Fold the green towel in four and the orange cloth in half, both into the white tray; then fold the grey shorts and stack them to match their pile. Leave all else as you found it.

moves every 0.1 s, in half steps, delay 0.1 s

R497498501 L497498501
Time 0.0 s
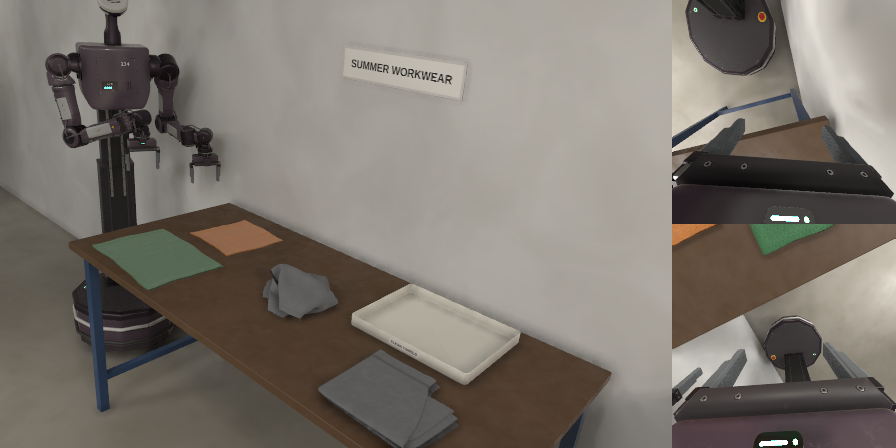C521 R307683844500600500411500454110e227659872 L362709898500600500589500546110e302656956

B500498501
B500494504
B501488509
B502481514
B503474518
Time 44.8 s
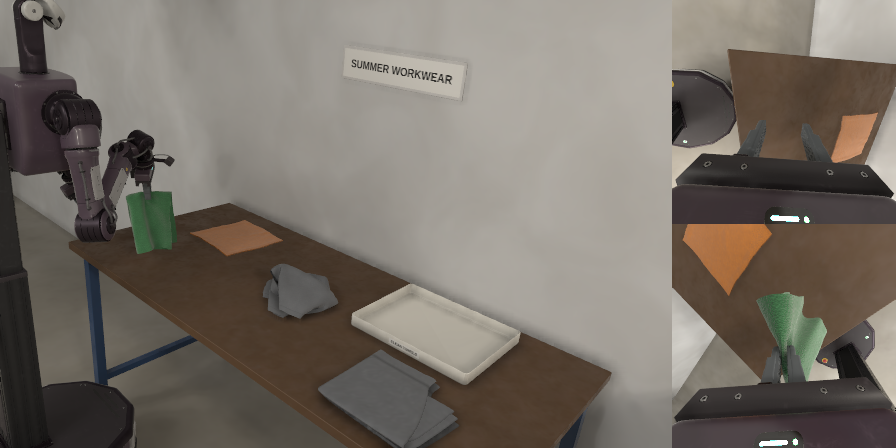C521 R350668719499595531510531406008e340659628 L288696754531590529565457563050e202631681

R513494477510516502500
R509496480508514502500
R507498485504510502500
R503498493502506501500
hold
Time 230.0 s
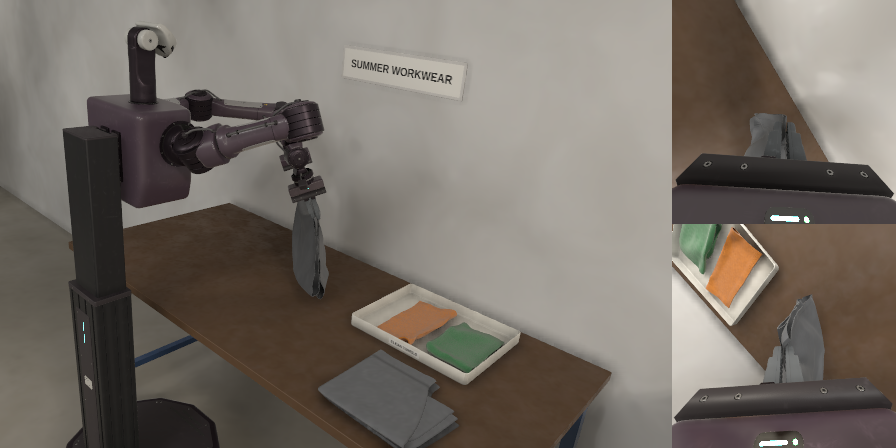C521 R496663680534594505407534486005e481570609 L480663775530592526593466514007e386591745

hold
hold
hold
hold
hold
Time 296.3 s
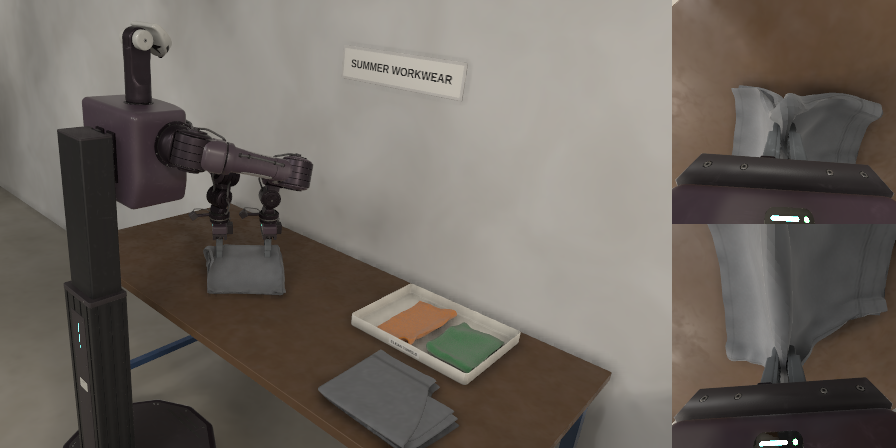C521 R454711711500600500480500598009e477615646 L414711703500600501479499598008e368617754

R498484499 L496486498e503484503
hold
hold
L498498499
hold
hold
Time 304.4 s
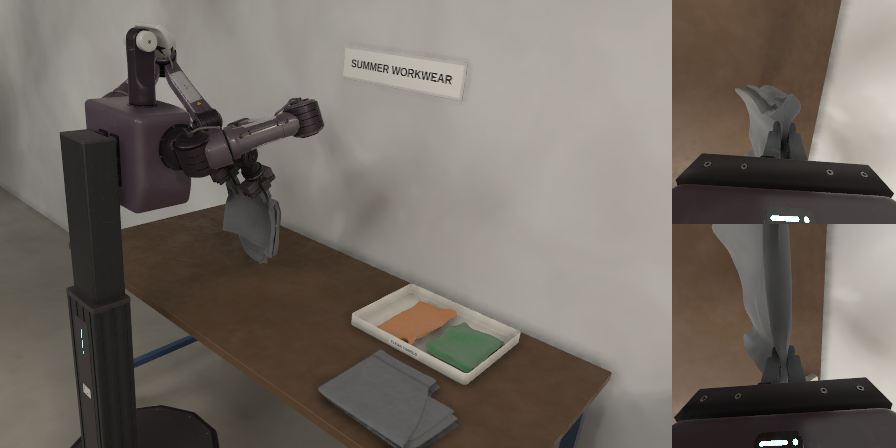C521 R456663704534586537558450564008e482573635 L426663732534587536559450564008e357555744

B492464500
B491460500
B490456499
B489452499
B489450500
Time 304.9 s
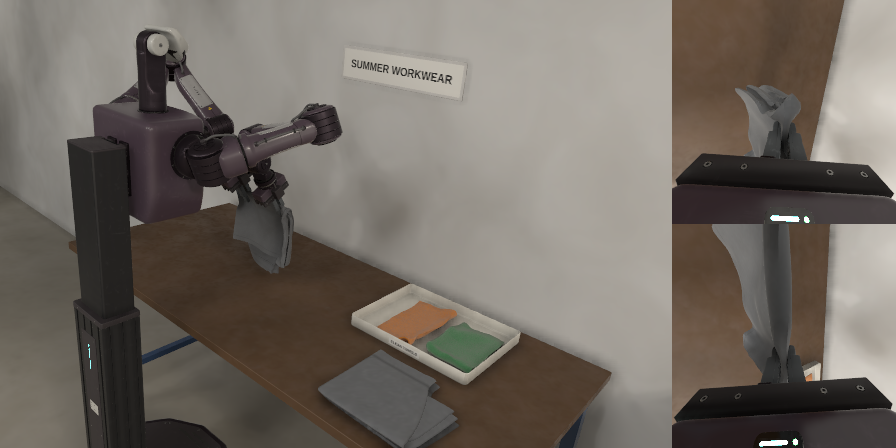C521 R471663683534586537558450564008e497573613 L440663711534587536559450564008e373555721

B489447500
B488444500
B487441500
B487440500
B486438500
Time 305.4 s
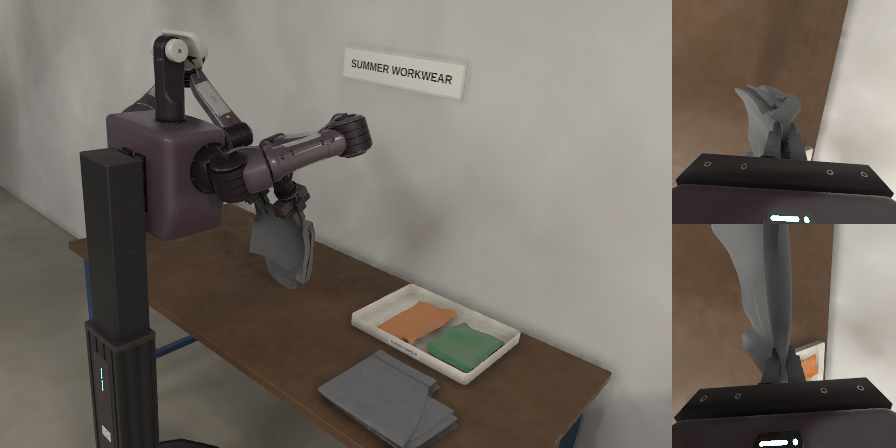C521 R489663656534586537558450564008e516573587 L459663685534587536559450564008e391555695

B486436500
B486435500
B486435499
B485435499
B486434500
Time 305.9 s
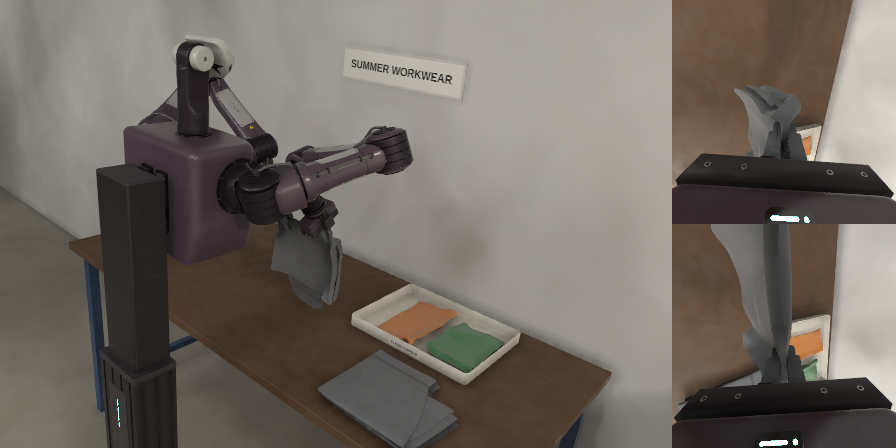C521 R508663629534586537558450564008e533573562 L478663657534587536559450564008e408555671

B486434500
B486435500
B486437500
B486438500
B487440500
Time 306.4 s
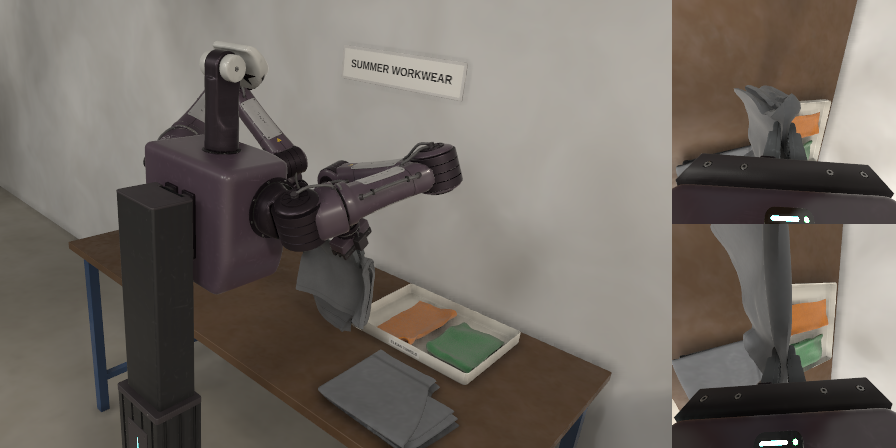C521 R530663598534586537558450564008e554573532 L499663627534587536559450564008e429555640

B487441500
B488444500
B488446499
B489449499
B490452500
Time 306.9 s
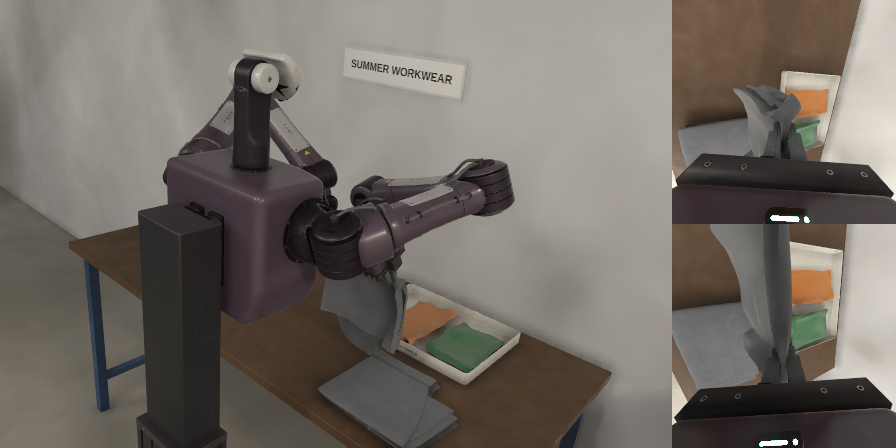C521 R548663572534586537558450564008e573573505 L518663600534587536559450564008e448555614

B490456500
B491459500
B492463500
B493467500
L496498500 B494472500
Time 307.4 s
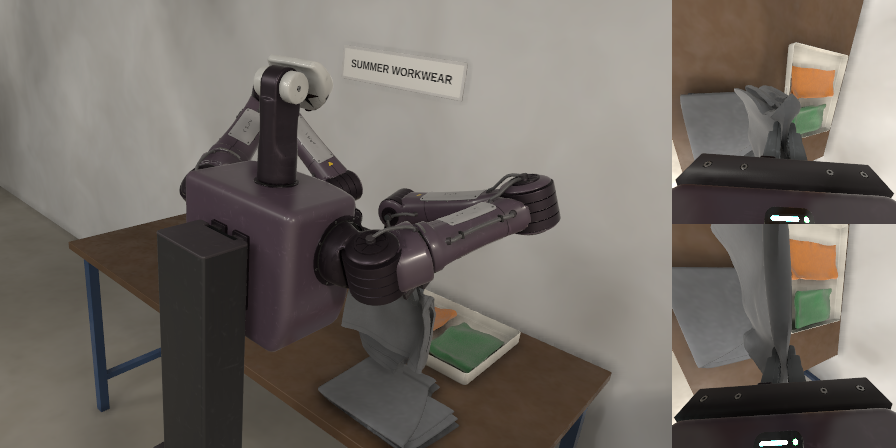C521 R562663552534586537558450564008e587573484 L531663580534587536559450564008e462555593

B495476500
B496480500
B497485500
B498490500
B498495500
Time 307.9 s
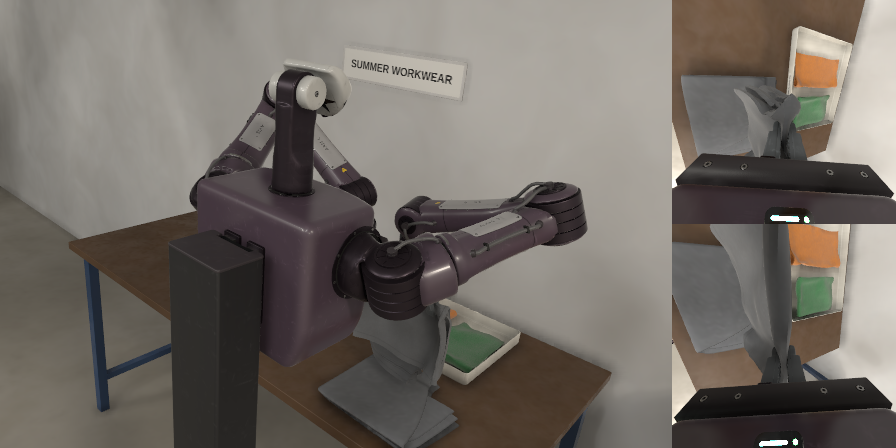C521 R568663543534586537558450564008e594573474 L538663571534587536559450564008e470555583

hold
hold
hold
hold
hold
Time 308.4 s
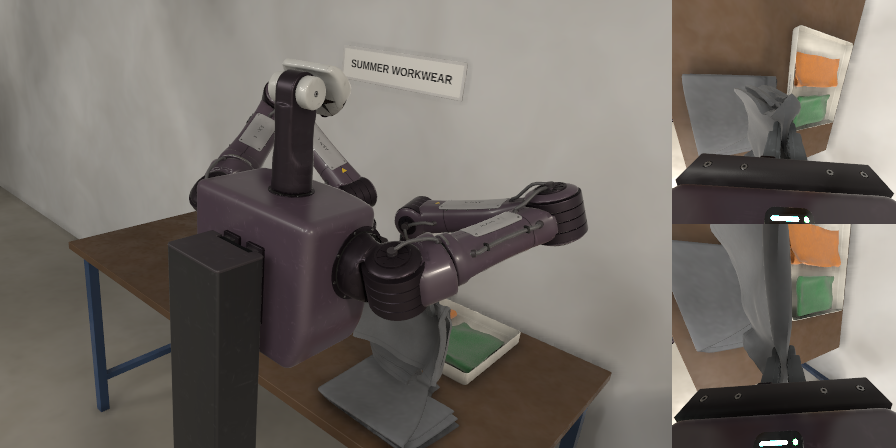C521 R568663543534586537558450564008e595573473 L538663571534587536559450564008e470555582

hold
hold
hold
hold
hold
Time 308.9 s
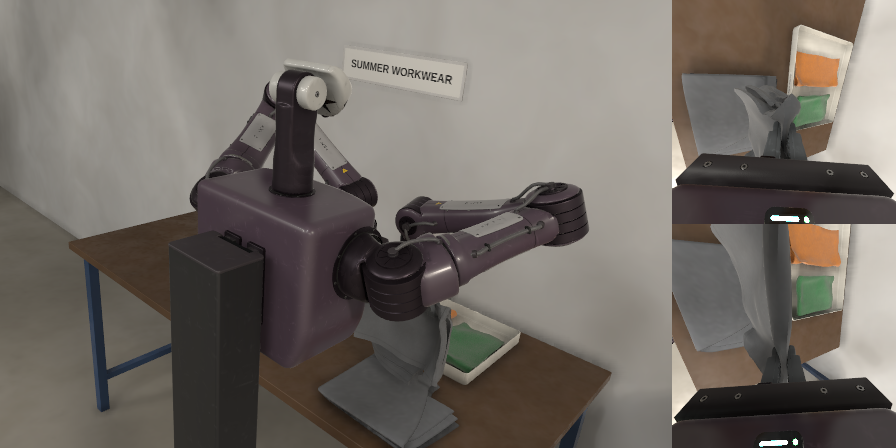C521 R568663542534586537558450564008e595573473 L538663571534587536559450564008e470555582

hold
hold
hold
R503498503 L502498505
R508498510501500498500e497492503 L508498512503500499500
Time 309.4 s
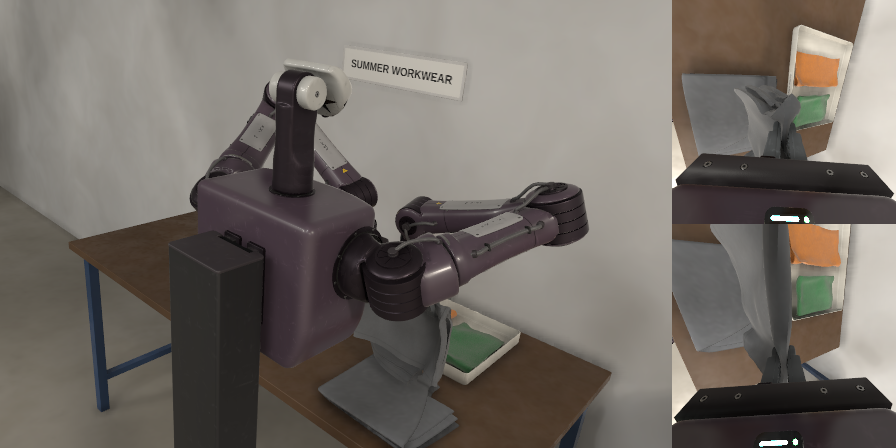C521 R569663543534586537558450564008e595574473 L538663571534587536559450564008e470555582

R513498519503500497500e496492505 L513498519503500497500
R518498524504500495500e498500504 L518498524504500495500
R523498526504502495500e501506503 L521498527504500495500
R525498527504502495500e500504504 L523498531506502496500
R524500529506502496500 L524498529507502494500e502520514
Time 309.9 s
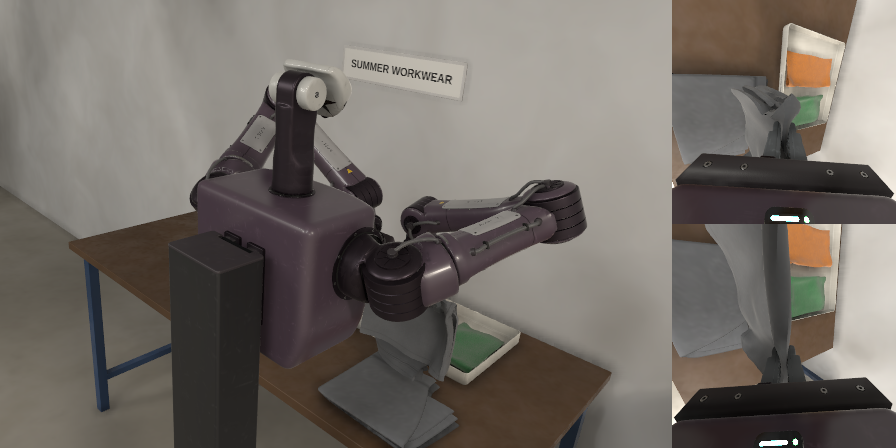C521 R574663550537584539557446562008e594573474 L544663578537584539558446562008e471557583

R525502527506500496500 L525500527505500494500e502532521
R523506526504500495500 L525506527505500494500e506530516
R524512524504500495500 L521512525507500494500e511526510
R521516521506500496500 L519516522506500496500e509532513
R518516517506500496500 L518516519504500495500e505538518
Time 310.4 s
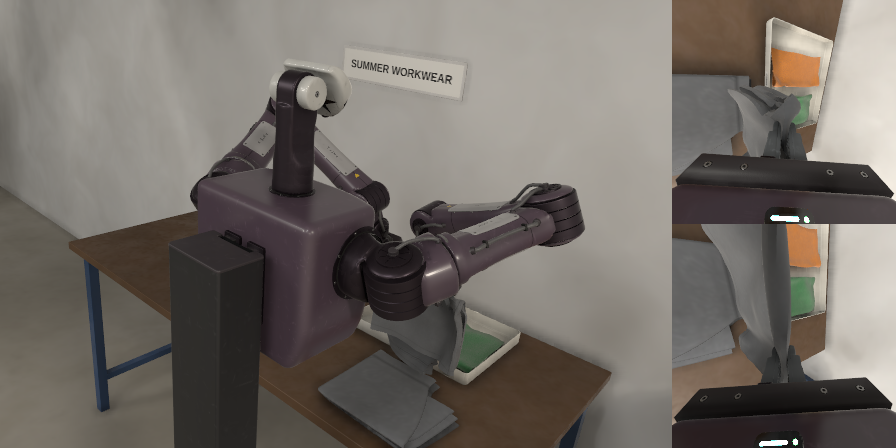C521 R581665557540581543555442559008e594575475 L550665585540581543555441559008e472562586

R512514512504500495500 L513512515504500495500e505530513
R507510508 L507508510
R501504503 L501504503
hold
R499498497503500499500
